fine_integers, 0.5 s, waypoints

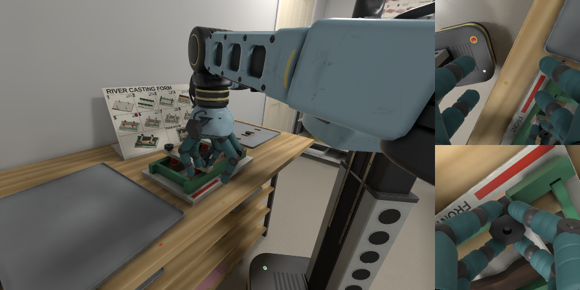R 434 56 97, 0 0 -100, 91 40 0, 4, tips 19 -12 131, 19 8 130, -19 12 131, -19 -8 130. L 394 238 172, 0 0 -100, 98 -22 0, 56, tips 19 36 131, 19 -36 131, -19 -36 131, -19 36 131. Base. Camera 351 587 376, 8 -92 -39, -99 -10 4
43431,5601,9718,17143,26305,-45,442,1889,-1221,13087,1857,842,12999,-1857,1234,13102,-1857,-839,12973,39381,23817,17170,-24537,-19619,30,5552,1852,3554,13072,1857,-3618,13070,-1857,-3600,13083,-1857,3561,13076,0,0,0

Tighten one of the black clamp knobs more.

43410,5619,9733,29534,10729,15,729,1787,-1200,13074,1857,1152,13093,-1857,1134,13102,-1857,-1141,13061,39348,23850,17117,-24525,-19610,27,5621,1852,3559,13068,1857,-3653,13073,-1857,-3633,13085,-1857,3594,13078,11,-6,4
